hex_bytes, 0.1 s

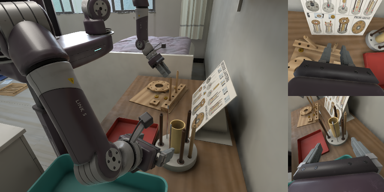R 15 372 334, 47 57 68, 82 1 -57, 94. L 118 384 881, 61 72 -33, -46 -1 -89, 32. Base. Camera 598, -2 52 86, 100 4 0

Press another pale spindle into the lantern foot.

800800800800800800000800800800800800800A9E800800800
